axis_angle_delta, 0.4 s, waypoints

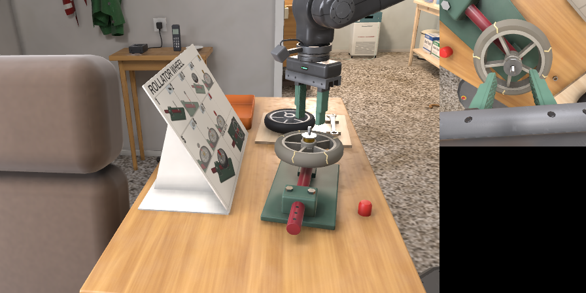R 649 0 156, 0 0 -100, 46 -89 0, 46. Camera 952 790 457, -12 -91 -41, -99 15 -4

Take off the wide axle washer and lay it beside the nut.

position: 0.0 -0.1 -3.6; rotation: 0.51 -0.29 0.81 0.1
